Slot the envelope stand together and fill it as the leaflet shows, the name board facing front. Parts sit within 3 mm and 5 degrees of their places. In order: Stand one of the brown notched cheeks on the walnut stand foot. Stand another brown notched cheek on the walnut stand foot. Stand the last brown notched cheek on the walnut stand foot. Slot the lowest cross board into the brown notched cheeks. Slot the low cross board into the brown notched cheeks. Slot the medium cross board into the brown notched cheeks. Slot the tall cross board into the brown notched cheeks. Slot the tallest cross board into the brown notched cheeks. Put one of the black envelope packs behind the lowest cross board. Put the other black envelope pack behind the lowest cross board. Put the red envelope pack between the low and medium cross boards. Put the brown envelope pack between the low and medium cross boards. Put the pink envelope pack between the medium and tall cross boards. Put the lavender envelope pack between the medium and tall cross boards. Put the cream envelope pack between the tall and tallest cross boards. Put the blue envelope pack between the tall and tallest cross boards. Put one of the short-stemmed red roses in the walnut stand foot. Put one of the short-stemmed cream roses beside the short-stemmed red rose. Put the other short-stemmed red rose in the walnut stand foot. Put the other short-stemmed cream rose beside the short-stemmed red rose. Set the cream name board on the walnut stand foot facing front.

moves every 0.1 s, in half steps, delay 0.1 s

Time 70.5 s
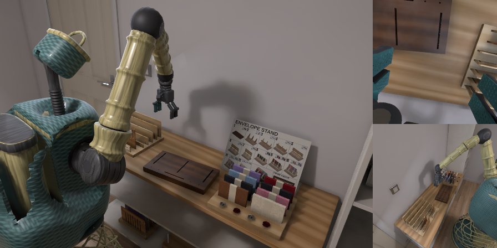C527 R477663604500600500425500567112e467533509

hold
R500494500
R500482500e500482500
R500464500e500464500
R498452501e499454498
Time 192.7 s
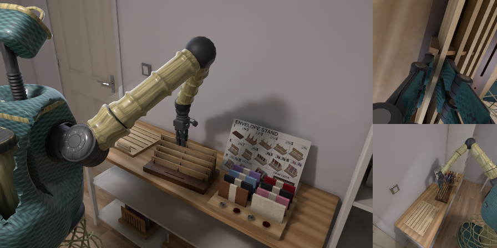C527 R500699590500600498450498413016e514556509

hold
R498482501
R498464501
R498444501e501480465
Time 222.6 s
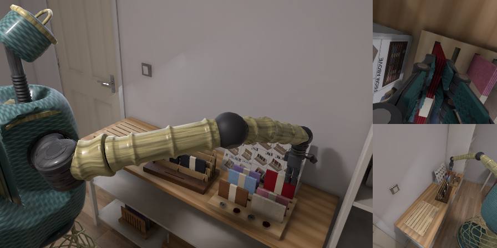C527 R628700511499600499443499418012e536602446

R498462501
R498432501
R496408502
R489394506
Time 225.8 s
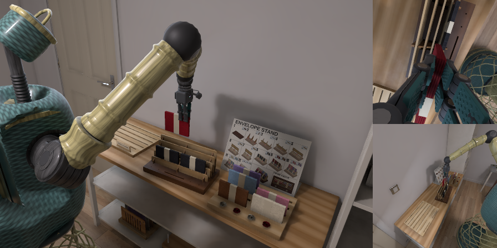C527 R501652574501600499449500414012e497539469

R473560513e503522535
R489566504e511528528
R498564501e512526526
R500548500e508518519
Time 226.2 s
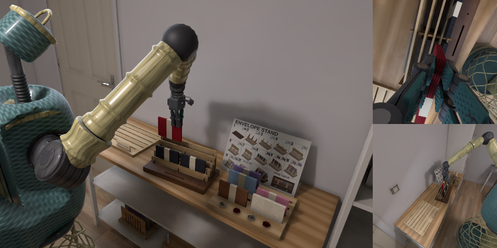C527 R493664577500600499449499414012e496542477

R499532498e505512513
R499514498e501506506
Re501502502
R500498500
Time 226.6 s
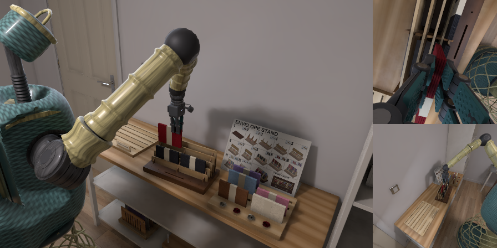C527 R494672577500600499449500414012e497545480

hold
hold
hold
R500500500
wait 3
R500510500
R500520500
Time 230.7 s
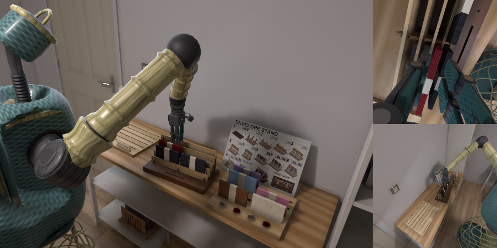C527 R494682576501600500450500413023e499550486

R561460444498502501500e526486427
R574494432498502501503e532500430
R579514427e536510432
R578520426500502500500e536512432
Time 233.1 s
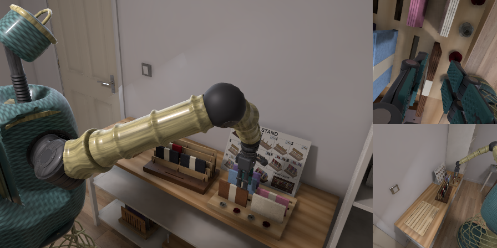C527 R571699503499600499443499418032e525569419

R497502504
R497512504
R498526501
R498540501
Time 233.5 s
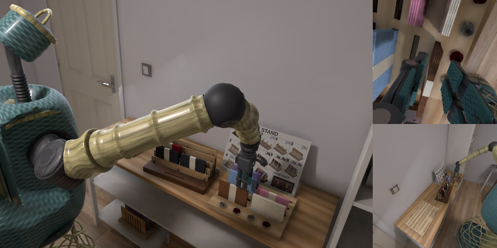C527 R571700504499600499443499418032e526569420

R498548501
R499540503
R498526501
R498510501
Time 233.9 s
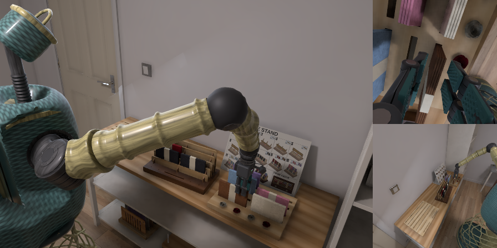C527 R571709504499600499443499418032e528574424

hold
hold
R498498501500498500468
hold
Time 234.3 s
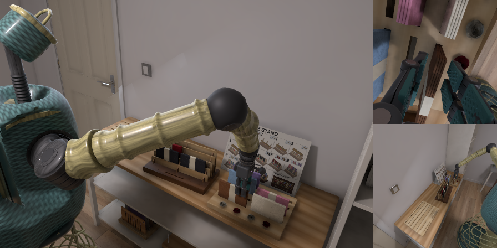C527 R571710504499600499443499418032e528574424

R498498501500500500500
hold
hold
R500490500e499500489
R500478500
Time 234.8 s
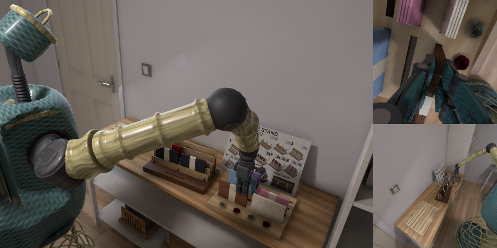C527 R571710504499600499443499418012e528574424

R498462501
R498454501
R498460501
R499472498
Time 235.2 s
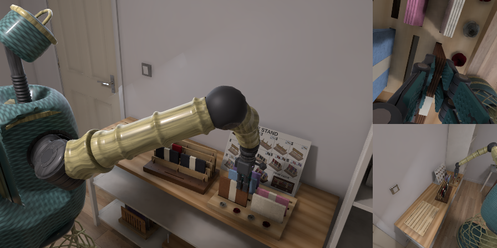C527 R571703504499600499443499418012e526571421

R500486500
hold
hold
hold
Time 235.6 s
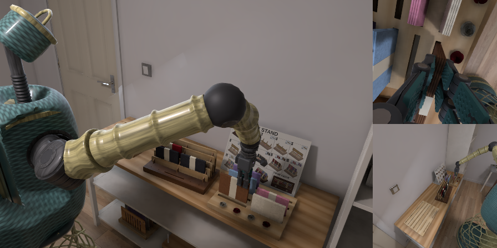C527 R571700504499600499443499418012e526569420

hold
hold
R491490509
R482478521
R467458539500498500500e489478513
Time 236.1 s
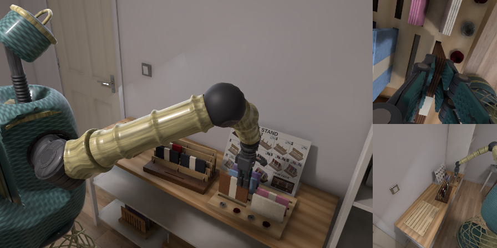C527 R570699504499600499443499418012e525569421

R455444552e485468519
R450438559500498500500e481462528
R448436563500498500500e479462532
R449436565500498500500e479464532
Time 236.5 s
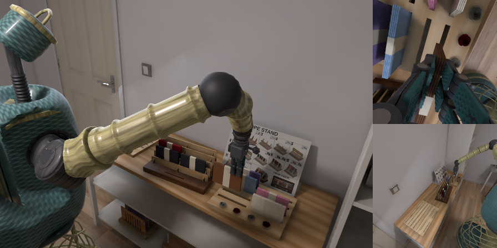C527 R562689514500600499444499417012e522562425

R449436565500496500500
R448436563
R446436564
R448436563501498502500
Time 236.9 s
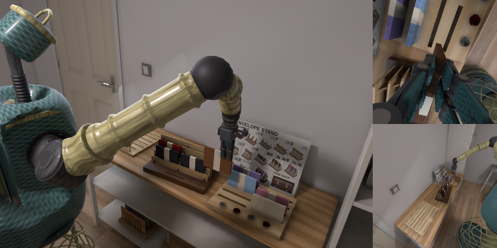C527 R551675528500600499446500416012e517554433

R448436563500496500500e478472530
R449436562500496500500
R449438562
R449438565501498502500
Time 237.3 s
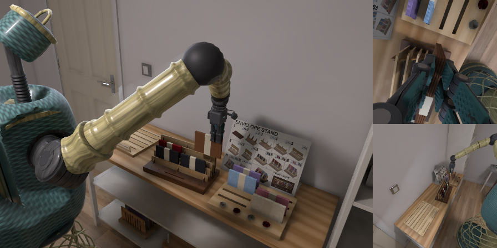C527 R540661542501600499448500415012e511547440

R449448562502498499500
R456482554502498499500
R467522539
R483552523e510522531
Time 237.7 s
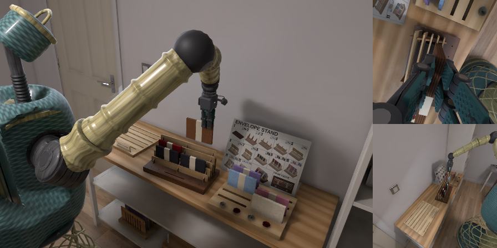C527 R530651554501600500449500414012e506542449

R495564507
R497566499
R499560498500498500500
R498546501
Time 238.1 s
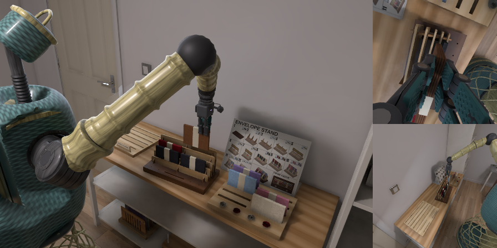C527 R528664557500600500449500414012e508546455

R499530503
R500512500
hold
R499498498
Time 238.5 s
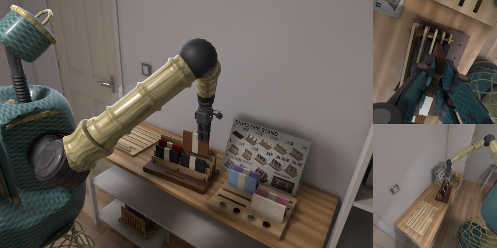C527 R528671558500600500450500413012e509549459

hold
R500502500
R500510500
R498520501
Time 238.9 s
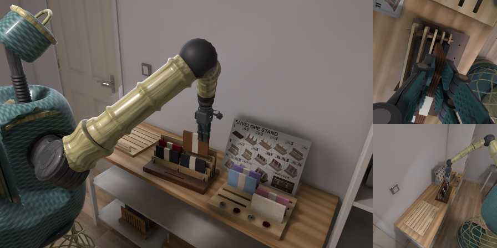C527 R528671557500600500450500413012e509549458

R498528501
R500532500
R500528500e512518505
R498526501e512516505
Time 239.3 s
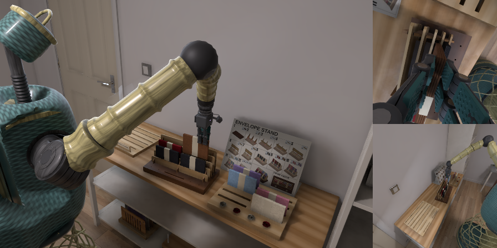C527 R528677557500600499450500413012e510551461

R498524501e508512507
R500524500e505510509
R499536498
R497548499501500502500
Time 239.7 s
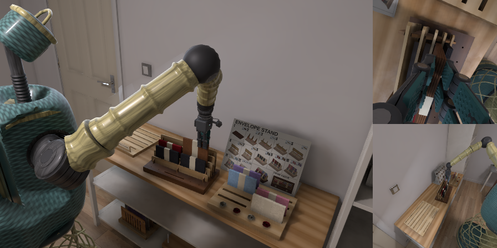C527 R528683557500600500450500413012e512554462

R498556501
R501554502
R500542500
R498526501
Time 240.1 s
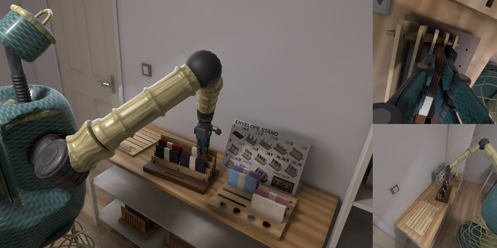C527 R528694557499600500450499413012e514560467

R497512499
hold
hold
R500500500
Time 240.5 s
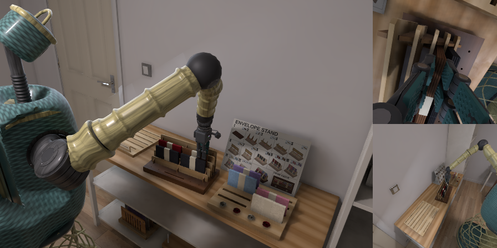C527 R527698557500600500450500413012e515561468

R500500500500500500511
hold
hold
hold
hold
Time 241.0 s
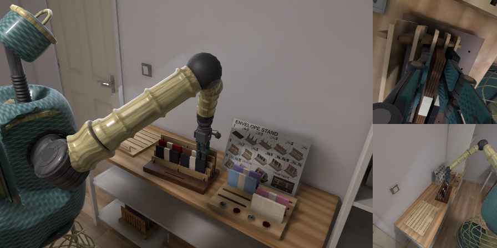C527 R528698557500600500450500413023e515561468

hold
hold
R500500500500500500477
hold
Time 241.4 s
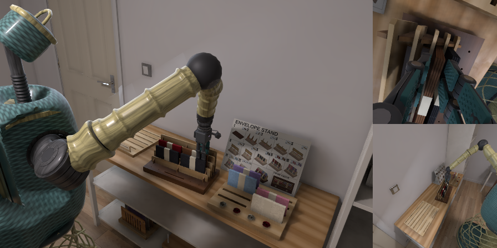C527 R528698557500600500450500413023e515561468

hold
hold
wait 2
R501496502
R501494502
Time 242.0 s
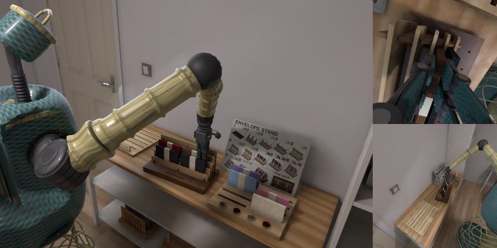C527 R528698557500600500450500413012e515561468

R501498502
R500502500
hold
hold
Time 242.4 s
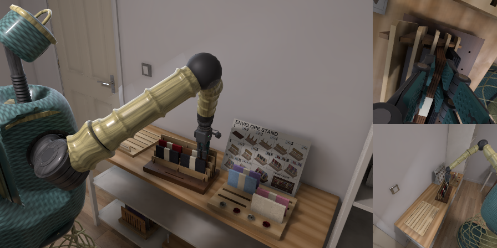C527 R528698557500600500450500413012e515561468

hold
R498500501500500500511
hold
hold
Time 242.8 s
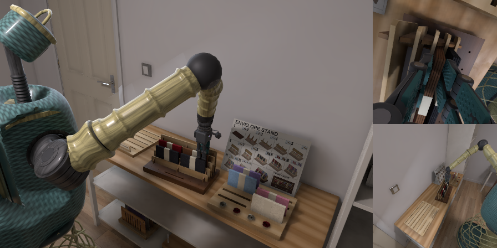C527 R528698557500600500450500413023e515561468

hold
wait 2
R500482500
R500460500
R500430500e489468472
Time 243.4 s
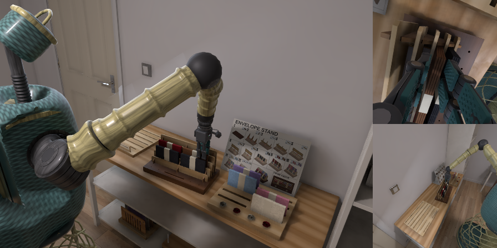C527 R528695558500600500450500413023e515561468

R503410496e488462461
R522408481e492464447
R544424464499502498500e500476438
R565464448
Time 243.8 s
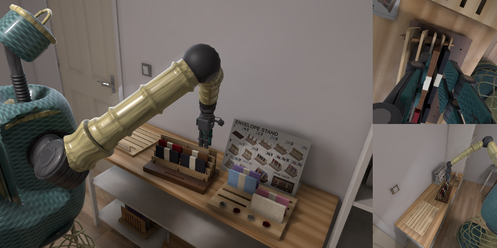C527 R531677555500600500450500414023e512553459

R580500438498502501503
R587520434498502501500
R585522435500502500500
R584522433500504500500e526532447
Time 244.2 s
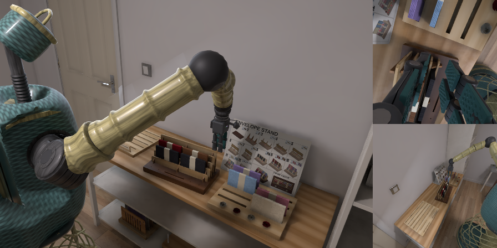C527 R548677542500600500448500414026e516555447

R583522432e525534450
R585522431e521532452
R583522432499502498500e519530455
R583520434499504498500e519532460
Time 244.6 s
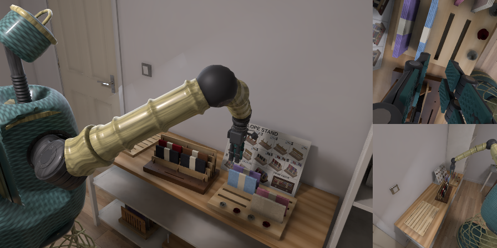C527 R566682527499600500447500415026e522562435

R584520436499502498503e519534464
R583522434499502498500e518536467
R583522434e517536468
R583520434499502498500e517538473
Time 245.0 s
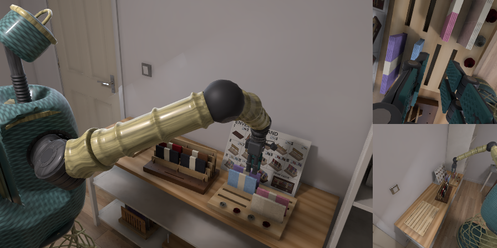C527 R584687512499600500445499416029e526569427

R583520434
R584520436500504500500
R582522437
R571526443499502498503
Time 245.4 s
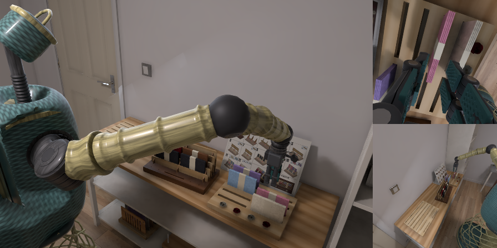C527 R603691498499600500443499418029e529578421

R555530454499502498503
R530530477
R512526493
R501514502
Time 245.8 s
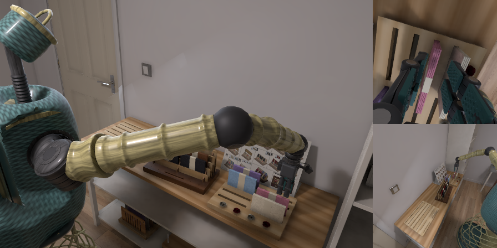C527 R613698490499600500443499418032e532585420

hold
hold
hold
R498498501
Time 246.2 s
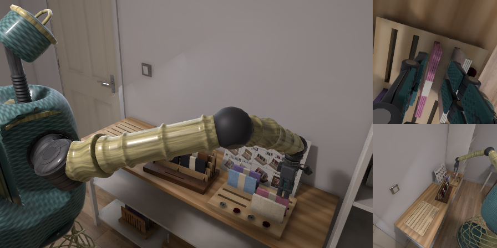C527 R613699490499600499443499418032e532586421

hold
hold
R496496502
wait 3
R498512501e504512498
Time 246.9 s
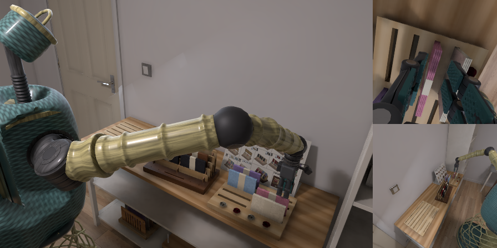C527 R613699490499600500443499418032e532586421

R498526501
R500542500
R500546500500498500500
R498538501
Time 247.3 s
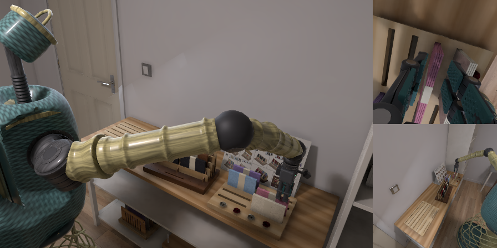C527 R613706490499600499443499418032e533589421

R498522501
R498510501
hold
hold
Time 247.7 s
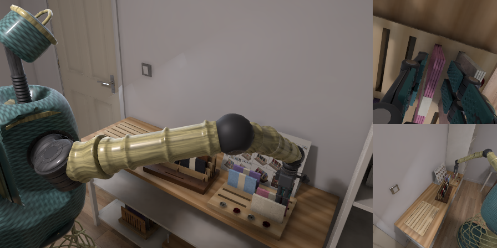C527 R613710490499600499443499418032e534592423

R497498499500500500468
hold
hold
hold
R498496501
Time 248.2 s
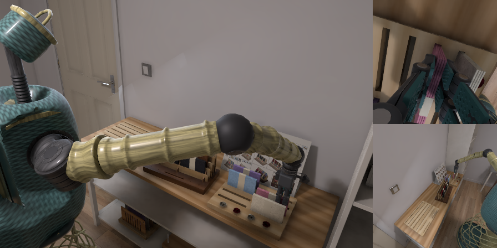C527 R613710490499600499443499418012e534592423

R498488501
R498476501
R498464501
R498456501
